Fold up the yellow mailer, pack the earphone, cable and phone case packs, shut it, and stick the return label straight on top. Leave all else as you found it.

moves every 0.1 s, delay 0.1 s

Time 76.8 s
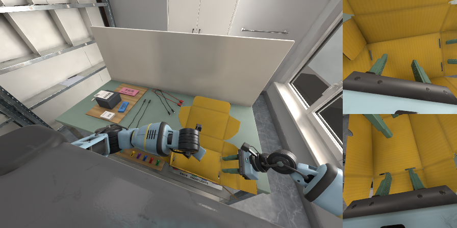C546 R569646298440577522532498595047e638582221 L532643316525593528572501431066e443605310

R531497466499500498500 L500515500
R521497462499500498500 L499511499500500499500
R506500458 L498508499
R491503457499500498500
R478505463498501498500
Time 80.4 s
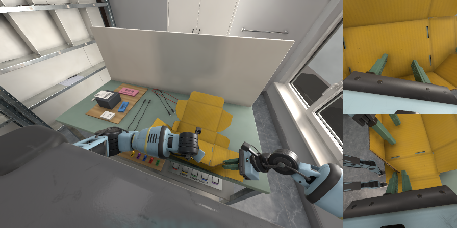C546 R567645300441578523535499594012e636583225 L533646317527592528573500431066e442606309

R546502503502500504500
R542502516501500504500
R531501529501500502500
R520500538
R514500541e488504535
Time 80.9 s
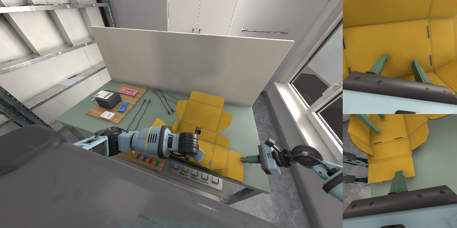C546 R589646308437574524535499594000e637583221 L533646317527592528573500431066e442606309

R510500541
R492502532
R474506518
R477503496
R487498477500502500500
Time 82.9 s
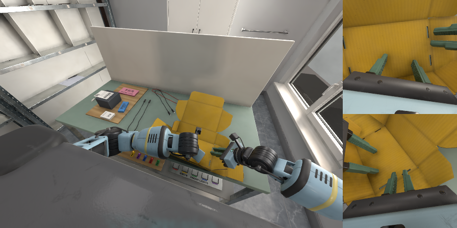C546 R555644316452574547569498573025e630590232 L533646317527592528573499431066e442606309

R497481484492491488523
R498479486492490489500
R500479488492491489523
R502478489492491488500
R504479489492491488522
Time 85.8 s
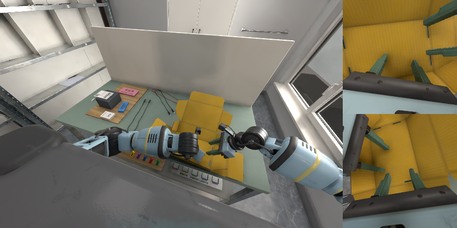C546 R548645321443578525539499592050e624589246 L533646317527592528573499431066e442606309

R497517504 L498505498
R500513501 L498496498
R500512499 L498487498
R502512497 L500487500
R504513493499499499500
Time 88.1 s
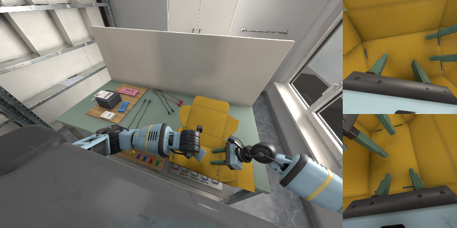C546 R554648311436574523532499595049e629591235 L532643317526593528571501430066e443605310

R502504494 L499514505
R503496493 L500513501
R517493487499499496500 L500509500
R533493482500501497497e517482477
R541496478499501498500
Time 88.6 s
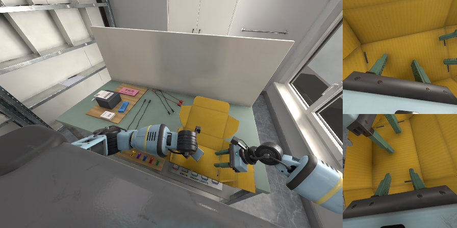C546 R559646306439577521531499595050e632588233 L532646318528592527570500428066e441605309

R541498476499501498500
R537499472499502498500
R529499468499502498500
R512500463499501498500
R493502463499501498497
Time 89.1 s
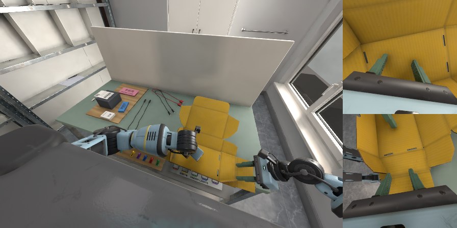C546 R578645291443579522535499594047e640579214 L532647318528592526570499428066e440605310

R476505476499502497500
R468507496499502498500
R477505517
R491501532499500500500
R496500532e493507529
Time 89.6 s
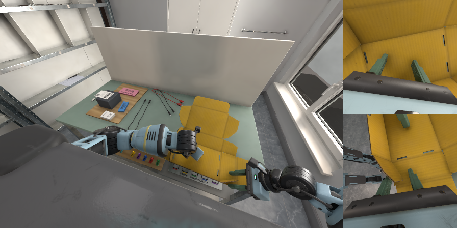C546 R567646287446581523537499593044e640580213 L532647318528592526570499428066e441605309

R493500525
R487498520
R482497516
R479498511
R477500507
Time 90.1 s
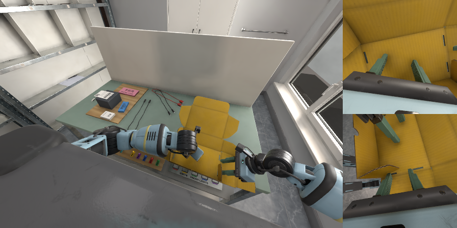C546 R560645299446581522536499593044e636584226 L532647318528592526570499428066e440605309

R476501502
R477502497
R479504493
R486504494500500500490
R509501505501500501500
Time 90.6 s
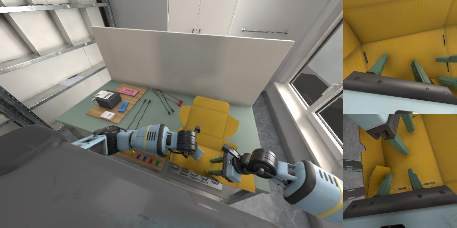C546 R547646297446581522536499593036e631589232 L532647318528592526570499428066e440605309

R533497517501500503487
R547496517501500504500
R549496510502500505489
R549498501502500504500
R550499496501500504489
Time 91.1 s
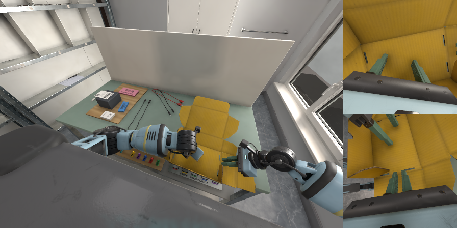C546 R567645303441577524537499593012e635585226 L532647318528592526570499428066e440605309

R547500503501500504500
R541500515502500504500
R530501528
R521502537e491504530
R515502541
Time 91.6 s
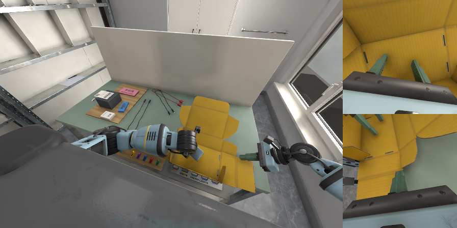C546 R588645311437573526537499593000e637584223 L532647318528592526570499428066e440605310

R511502540
R493505533
R477508520
R478506497
R487499477500501500500
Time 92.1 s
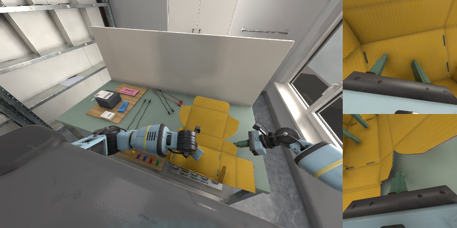C546 R585647327437574525536499593000e629587239 L532646318528592526570499428066e440605309

R487493468499505499500
R477493465498509498500
R471494474498511498500
R470493487499512499500
R472494498501514501500
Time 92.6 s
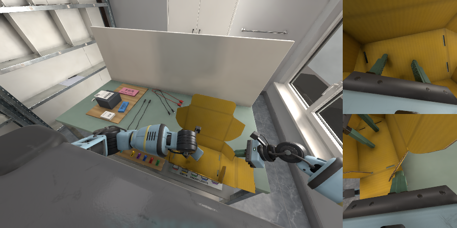C546 R575642313443575533550499587000e636583227 L532646318528592526570499428066e440605310

R473497504502516503500
R474500511503517505500
R476503516504516505500
R481507518502510503500
R485509517
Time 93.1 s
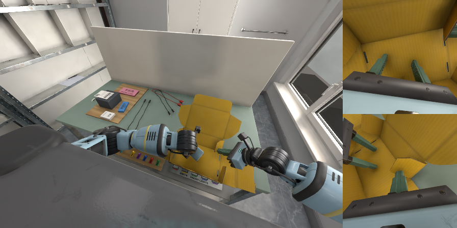C546 R559642318451570552572499569000e632589230 L532646318528592526570499428066e440605310

R490511513
R493511507500499499518
R495502496497496495500
R496491487494493491535
R497483484492491489500e505480513
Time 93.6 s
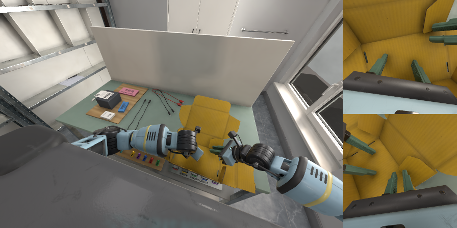C546 R555644319453574548570498572023e629592234 L532646318528592526570499428066e440605309

R498481484492491488524
R499479486492491488500
R500479488491491489522
R502478489491491489500
R505479490492491488523
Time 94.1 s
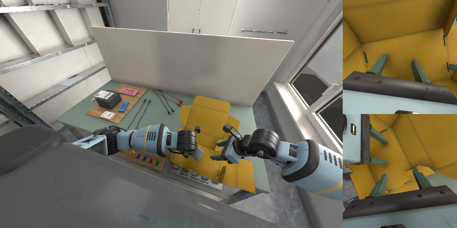C546 R554633312464589529556496583073e630582242 L532647318528592526570499428066e440605310

R511482490492490488500
R517488491491491489523
R522494492492491489500
R522498494493491489500
R515500497495495493500
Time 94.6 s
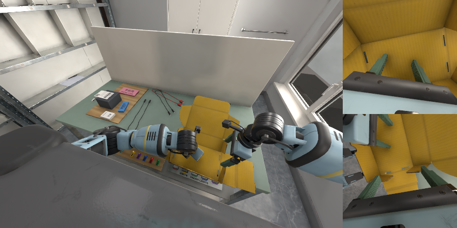C546 R563626306481598511539497592109e630572249 L532647318528592526570499428066e440605309

hold
hold
hold
R499511501504500498500
R498519501508499496484
R497515499507499497500
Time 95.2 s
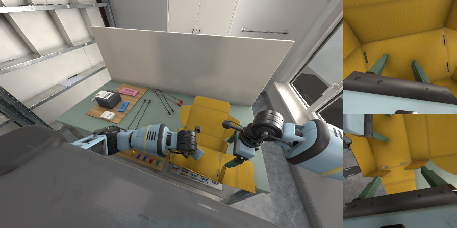C546 R564629306487599511536494593109e629573249 L532647318528592526570499428066e440605309

R496508497505500498468
R494508495503500499500
R494509495502500499466
R494511495
R494511496499500500473
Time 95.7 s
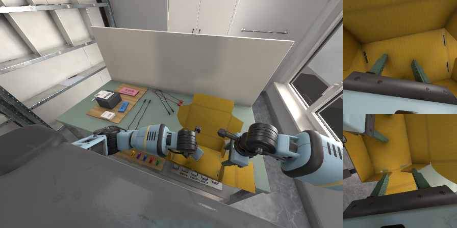C546 R562632305491597520535484592056e629574248 L532647318528592526570499428066e440605310

R495510497495500502500
R496509498492500504483e497500506
R497510497490500504500e496500506
R498508499490501504500
R498508499
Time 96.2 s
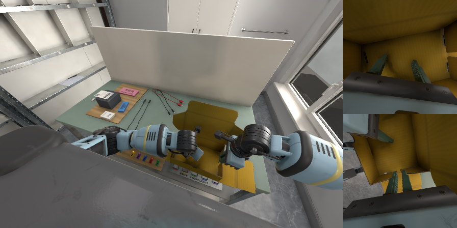C546 R559635303487598512536494593013e628575250 L532646318528592526570499428066e440605309

R499508498497500501500
R501508498
hold
hold
L500494500
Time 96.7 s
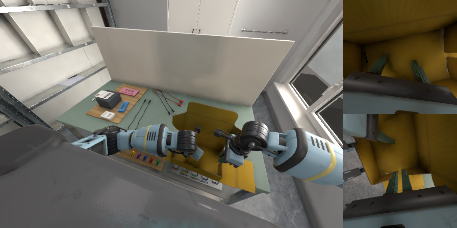C546 R559636303485599507536499593012e627576251 L532647318528592526570499428066e441605310

L499478500500499502492
L496459503498497497500
L489453505495495492490
L478458509493493490500
L467466512492493490492
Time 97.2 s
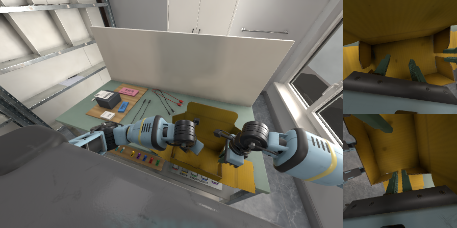C546 R559636303485599507536499593012e627576251 L529632319532592524572493431049e438601312

L460477515492494490500
L455485517492494490492
L452494518492493490500
L451500519493493490491
L451506519493494490500
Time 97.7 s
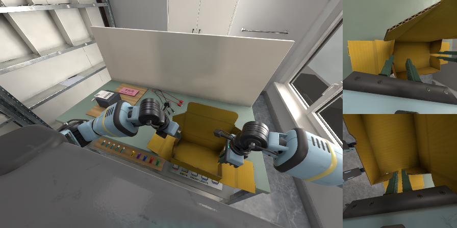C546 R559636303485599507536499593012e627576251 L504620328548586515577467445027e402594304

L452511519493494490492
L452513519492493490500
L455515517492494490493
L462526515493494490500
L475536510493493490491e485494483
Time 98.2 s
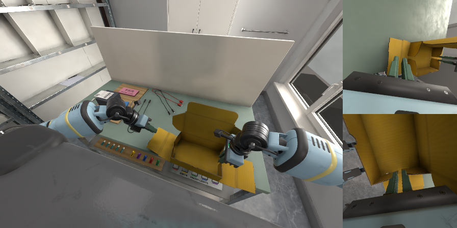C546 R559636303485599507536499593012e627576251 L480625337561578511574448458009e381585291

L498541501492493490500
L516538494493494491500
L516523493496496494500
L506508497
hold
